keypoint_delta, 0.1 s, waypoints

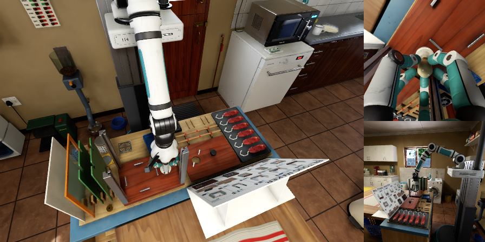R -41 651 331, 0 100 0, -14 0 99, 32, tips 0 -24 147, 23 -7 146, 14 20 146, -14 19 146, -23 -7 146. Base. Camera 757, 3 76 65, 100 -4 0

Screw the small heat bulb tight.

R500500500499500510502500489t500506500i496501500m498496500r504496500l504501500 B500500500
